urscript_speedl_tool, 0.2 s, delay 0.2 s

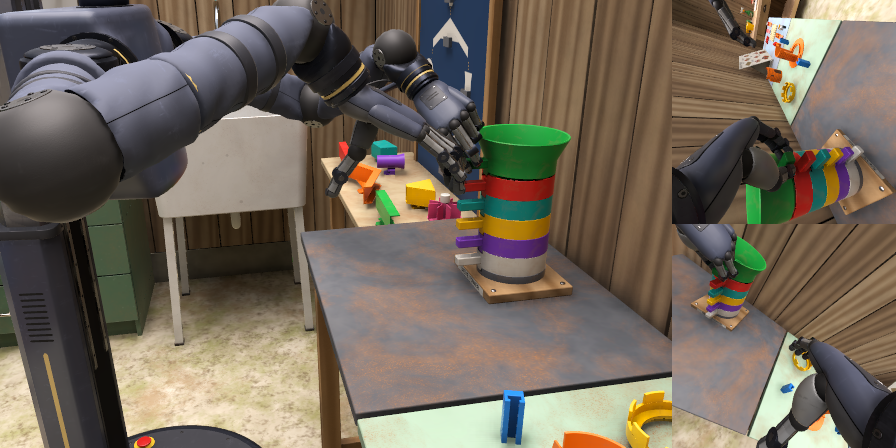R 63 237 709, 0 100 0, 99 0 12, 96, tips 15 -27 115, 21 120 115, 4 121 116, -13 121 113, -28 117 92. L 208 278 975, 56 82 8, -15 0 99, 12, tips 15 -33 124, 23 -60 125, 5 -60 125, -10 -40 60, -20 -38 55. Base. Camera 503, -1 37 93, 100 3 0

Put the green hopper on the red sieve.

speedl(in_tool([0.000, 0.000, 0.000, 0.00, 0.00, 0.00]), a=5) # right
rq_move(0) # right
set_thumb([0.000, 0.000, 0.000]) # right
set_index([0.000, 0.000, 0.000]) # right
set_middle([0.000, 0.000, 0.000]) # right
set_ring([0.000, 0.000, 0.000]) # right
set_little([0.000, 0.000, 0.000]) # right
speedl(in_tool([0.001, 0.000, 0.001, 0.00, 0.00, 0.00]), a=5) # left
rq_move(255) # left
set_thumb([-0.013, 0.077, 0.044]) # left
set_index([0.006, -0.040, 0.020]) # left
set_middle([0.000, -0.039, 0.022]) # left
set_ring([0.000, 0.000, 0.000]) # left
set_little([0.000, 0.000, 0.000]) # left
set_base([0.000, 0.000, 0.00])
